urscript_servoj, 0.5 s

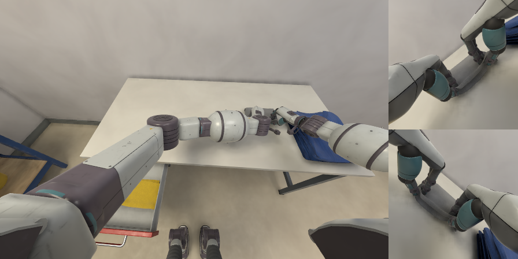R joints 46 74 -59 93 32 -10 43, 690 -512 829, 33 5 -94, 92 21 33, 1, tips 22 45 153, 29 67 155, 6 67 154. L joints 73 -7 -92 72 1 -66 81, 691 -377 830, 33 -7 -94, -90 28 -33, 2, tips 22 -43 154, 29 -64 155, 6 -66 154. Torso joints 525. Base. Head 0 55. Camera 152 1 1489, 58 0 -82, 0 -100 0
servoj([0.7983, 1.2908, -1.0230, 1.6294, 0.5539, -0.1701, 0.7483]) # right
rq_move(252) # right
set_thumb([0.022, 0.045, 0.153]) # right
set_index([0.029, 0.067, 0.155]) # right
set_middle([0.006, 0.067, 0.154]) # right
servoj([1.2777, -0.1229, -1.6114, 1.2606, 0.0214, -1.1590, 1.4210]) # left
rq_move(251) # left
set_thumb([0.022, -0.043, 0.154]) # left
set_index([0.029, -0.064, 0.155]) # left
set_middle([0.006, -0.066, 0.154]) # left
set_torso([0.525])
set_base([0.000, 0.000, 0.0000])
set_head([0.0007, 0.9587])

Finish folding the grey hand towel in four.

servoj([0.8229, 1.3090, -1.0387, 1.6482, 0.5785, -0.1812, 0.7379]) # right
rq_move(255) # right
set_thumb([0.026, 0.080, 0.138]) # right
set_index([0.029, 0.040, 0.143]) # right
set_middle([0.006, 0.055, 0.149]) # right
servoj([1.2870, -0.1173, -1.5989, 1.2836, 0.0318, -1.1772, 1.4052]) # left
rq_move(255) # left
set_thumb([0.026, -0.083, 0.137]) # left
set_index([0.028, -0.037, 0.142]) # left
set_middle([0.007, -0.053, 0.148]) # left
set_base([0.000, 0.000, -0.0001])
